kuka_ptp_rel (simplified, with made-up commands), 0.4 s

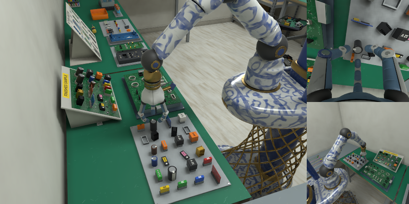R joints -8 40 4 96 -2 44 -71, 547 95 69, 0 1 -100, 11 99 1, 41, tips 0 -29 146, 25 14 147, -25 14 147. Torso joints 535. Base. Camera 632 792 697, -10 -78 -62, -99 14 -2

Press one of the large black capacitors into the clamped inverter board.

PTP_REL {A1 0.02, A2 1.86, A3 -0.03, A4 0.24, A5 -0.20, A6 -2.11, A7 0.09}
GRIP(40.4)
SET_thumb({thumb_x 0.0, thumb_y 1.0, thumb_z 0.5})
SET_index({index_x -1.7, index_y -1.0, index_z 0.0})
SET_middle({middle_x 1.7, middle_y -1.0, middle_z 0.0})
